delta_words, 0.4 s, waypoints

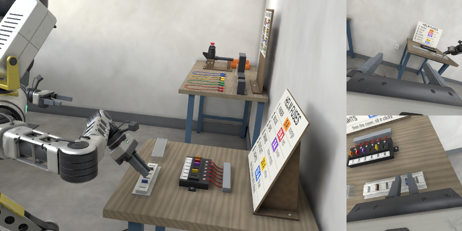R -51 516 1058, 71 69 -9, -13 0 -99, 18. L -457 467 1608, 99 7 -14, -13 -8 -99, 110. Base. Camera 572, 2 30 95, 100 -7 0

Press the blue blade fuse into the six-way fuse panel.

R left 2 down 2 near 1 cw 1 L right 0 B500500500
